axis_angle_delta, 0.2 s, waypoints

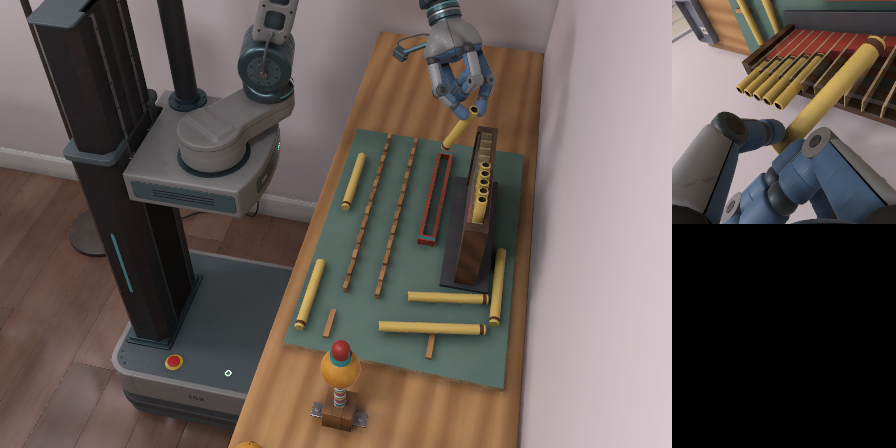R 576 -34 1112, 40 -64 -66, 80 60 -9, 12, tips 0 -12 158, -23 0 94, 0 19 158, 17 0 122. Base. Camera 552 -1054 1877, -14 67 -73, 98 21 1

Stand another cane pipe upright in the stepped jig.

position: 1.8 -2.6 4.3; rotation: -0.69 -0.68 -0.25 14.1; gripper: 0.0; thumb: 0.0 0.7 -0.4; index: 0.0 0.0 0.4; middle: 0.0 -1.3 -0.6; ring: 0.7 0.0 -1.3
base: 0.0 0.0 0.0
